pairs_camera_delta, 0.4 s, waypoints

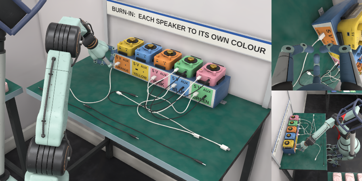R -118 -130 1582, 47 49 74, 88 -20 -43, 17, tips 0 -17 132, 14 8 132, -14 8 132. Base. Camera 828, 1 -84 -54

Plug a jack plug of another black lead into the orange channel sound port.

position x=+26 y=+70 z=-110 rotation rx=+0.6 ry=+17.8 rz=+21.4 grip=+2 thumb thumb_x=+0 thumb_y=-1 thumb_z=+0 index index_x=+1 index_y=+1 index_z=+0 middle middle_x=-1 middle_y=+0 middle_z=+0 | base forward=+0 left=+0 turn_left=+0.0
